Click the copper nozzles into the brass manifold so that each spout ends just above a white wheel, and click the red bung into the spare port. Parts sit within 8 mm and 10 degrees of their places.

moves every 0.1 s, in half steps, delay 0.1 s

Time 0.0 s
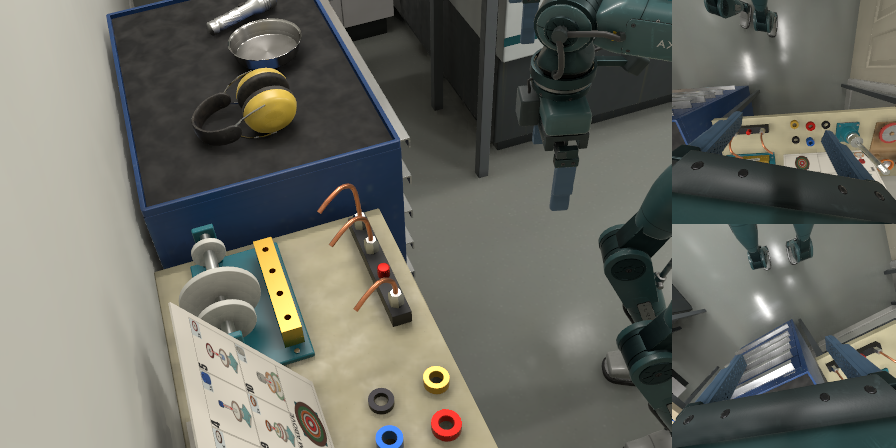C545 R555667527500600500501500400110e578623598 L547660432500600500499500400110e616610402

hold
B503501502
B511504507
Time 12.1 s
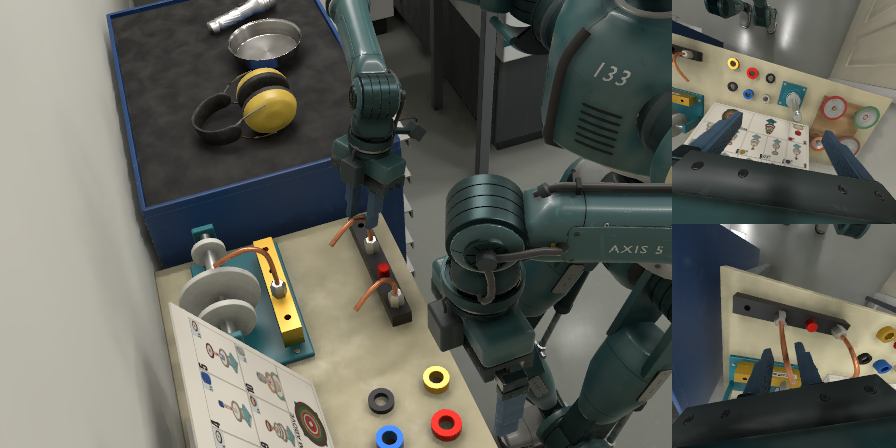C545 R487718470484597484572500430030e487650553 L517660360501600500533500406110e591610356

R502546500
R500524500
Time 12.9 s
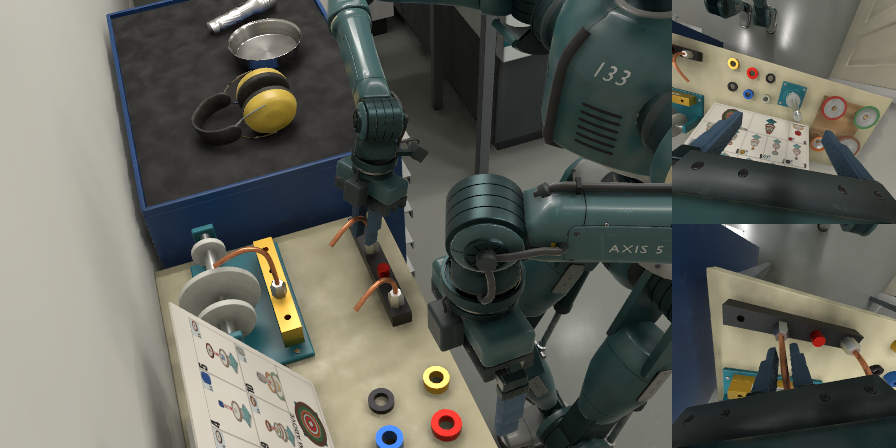C545 R487726470483597483572501430008e487656552 L517660360501600500533500406110e591610356

hold
hold
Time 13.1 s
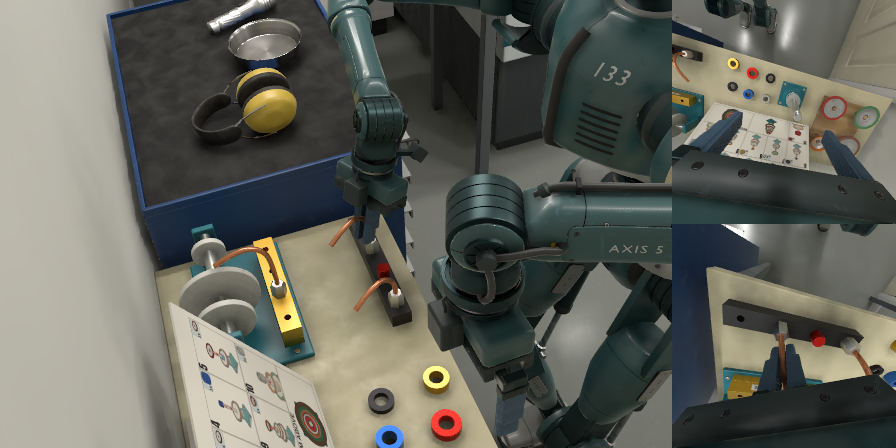C545 R487726470483597483572501430007e487656552 L517660360501600500533500406110e591610356

R502496500
R500480500
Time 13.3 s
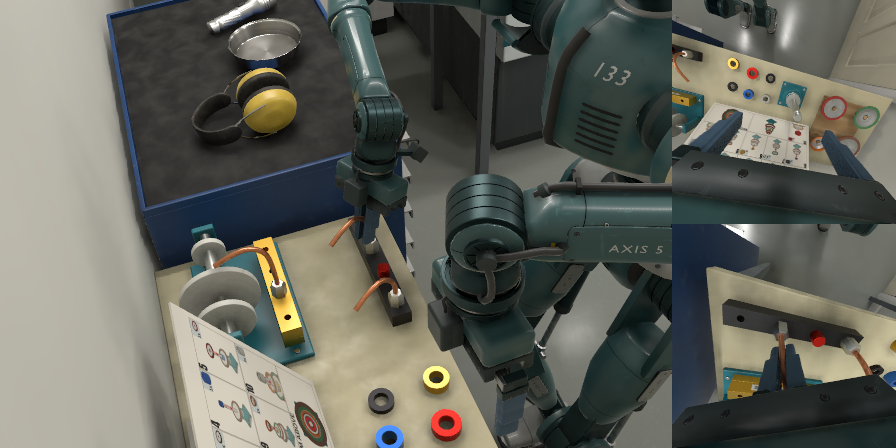C545 R487726470483597483572501430007e487656552 L517660360501600500533500406110e591610356

R500460500
R498440498
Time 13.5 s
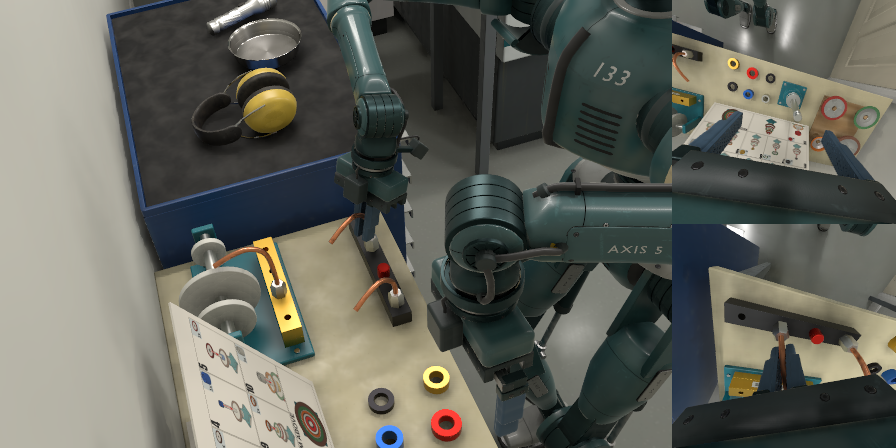C545 R487722470483597483572501430007e487654552 L517660360501600500533500406110e591610356

R494432490500502500500
R477446466500514500500e491468465
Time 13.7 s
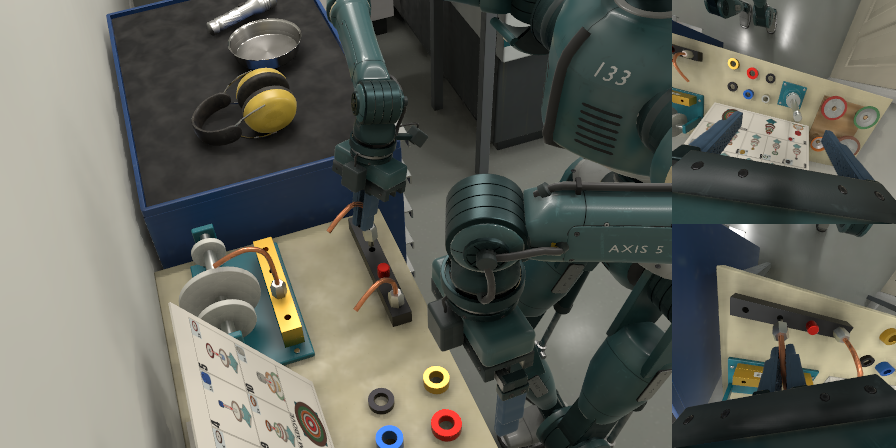C545 R486714469483597483571501430007e487650552 L517660360500600500533500406110e591610356

R458468439500526500500e484478435
R446486422500532502500e482492414
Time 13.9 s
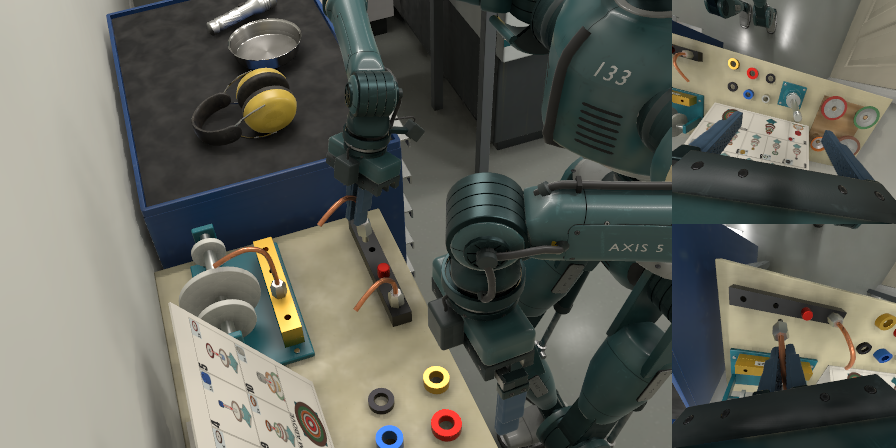C545 R483711465482597485566501425007e486648549 L517660360500600500533500406110e591610356

R441496417498536502500e487498413
R439500417498536502500
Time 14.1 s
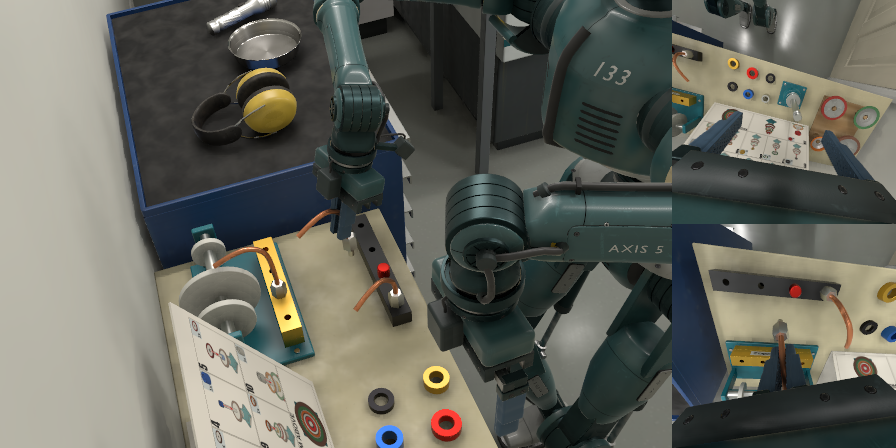C545 R477710456480597487556501417007e484647540 L517660360501600500533500406110e591609356

R438502418497536503500
R433502425497532503500
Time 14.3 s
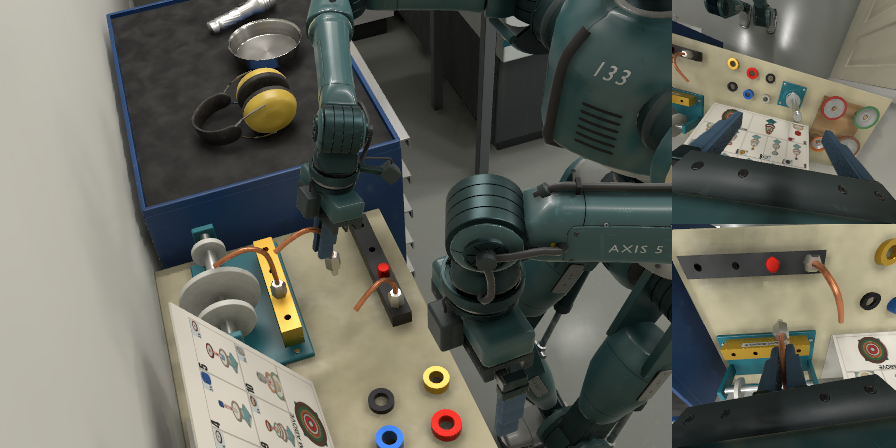C545 R470710446478597490544501410007e483647530 L517660360501600500533500406110e591610356

R428500437497524503500
R436500455498512502500
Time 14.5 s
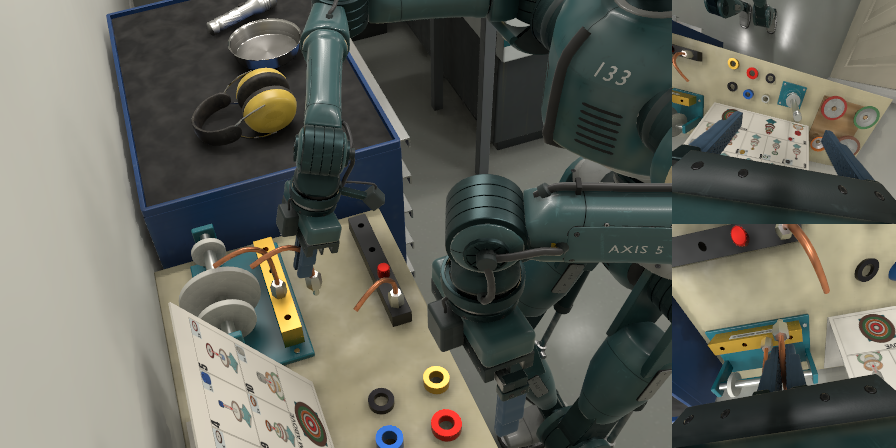C545 R463710439476597492534500406007e484648520 L517660360501600500533500406110e591609356

R448500474
R470500489500500502500
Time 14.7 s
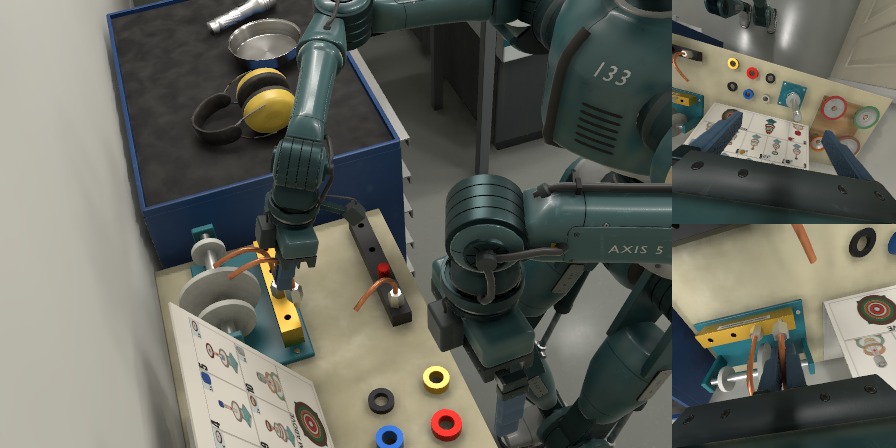C545 R455710434476597492530500405007e485650511 L517660360501600500533500406110e591609356

R488500497
hold
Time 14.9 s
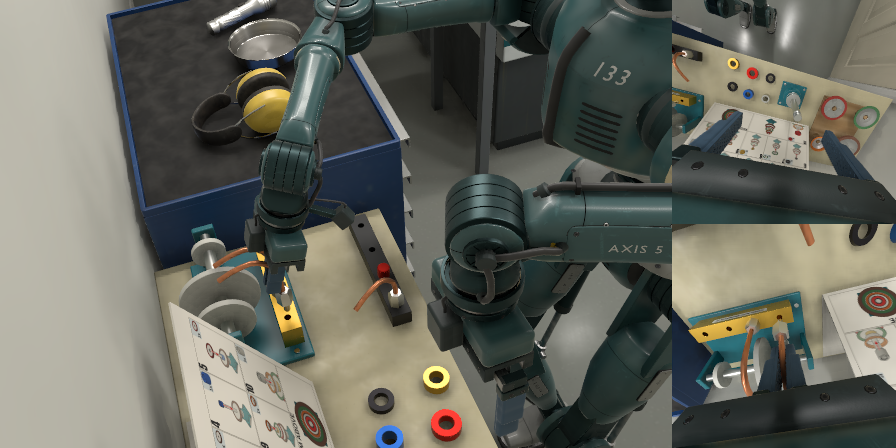C545 R454710433476597492531500405007e485650511 L517660360501600500533500406110e591609356

hold
R500514502
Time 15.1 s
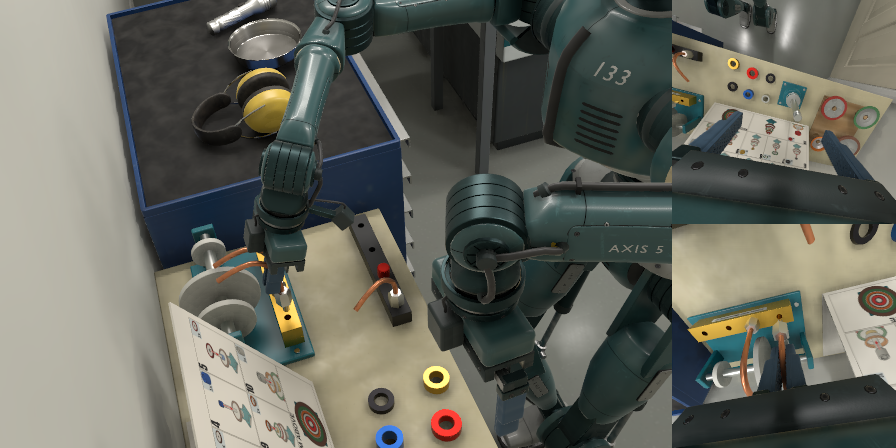C545 R454710433475597492531500405007e485650511 L517660360500600500533500406110e591609356

R498526502500502502500
R498526502
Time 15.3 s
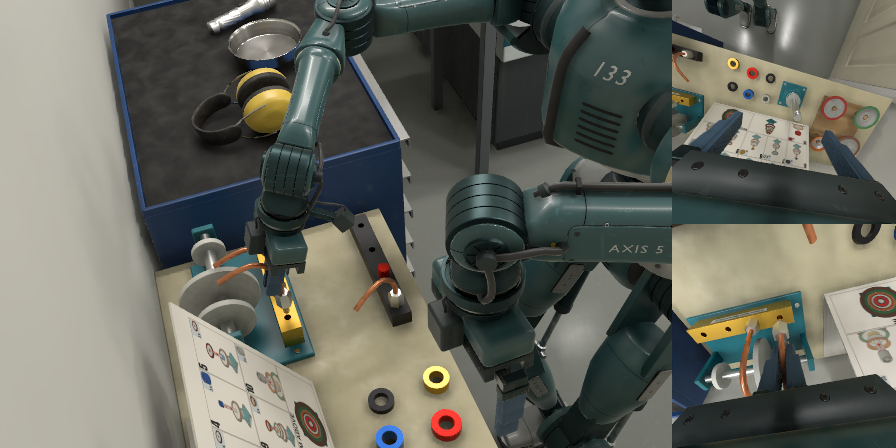C545 R453712433475597492530500405007e485651511 L517660360500600500533500406110e591609356

R500518500
R502516500
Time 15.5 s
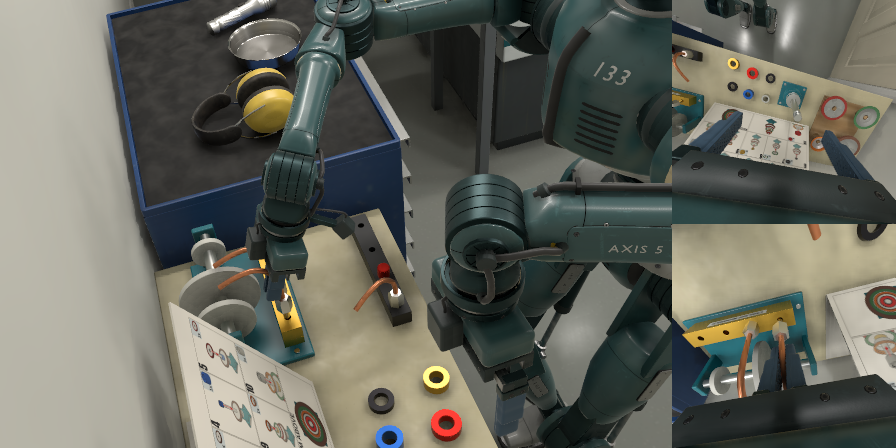C545 R453715434474596492530500405007e485652511 L517660360501600500533500406110e591609356

R500518500
R500522500
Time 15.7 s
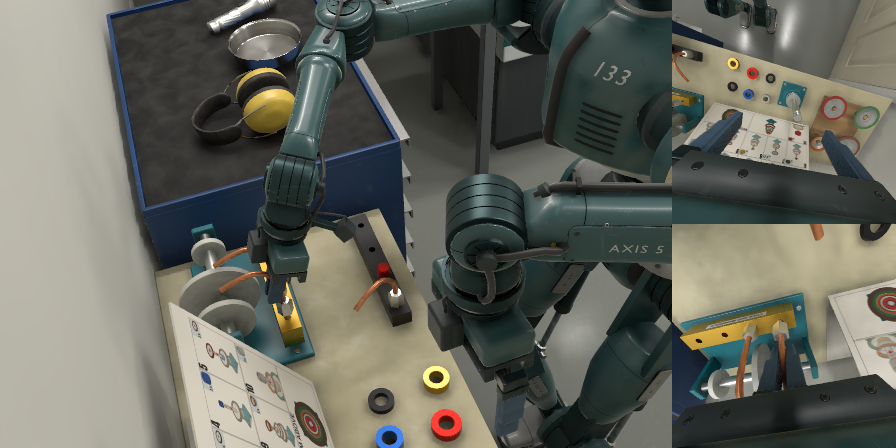C545 R453716433474596492530500405007e485653510 L517660360500600500533500406110e591609356

R498526500
R498530500
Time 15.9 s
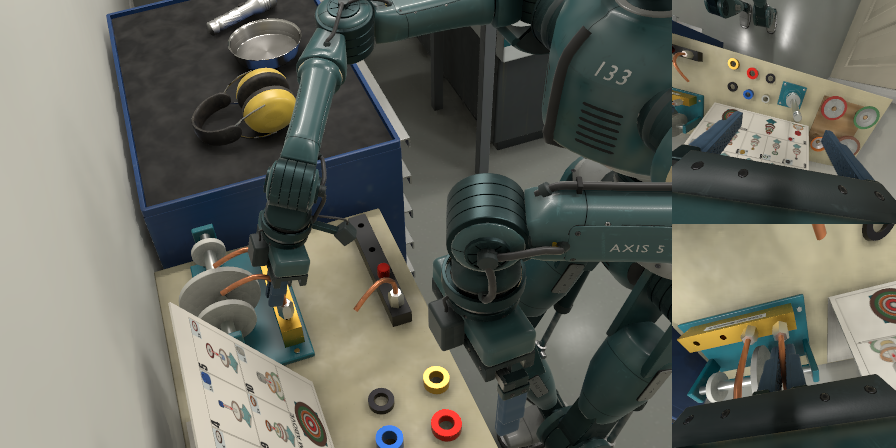C545 R453718433474596492530500405007e485654510 L517660360500600500533500406110e591609356

R498532500
R498530502
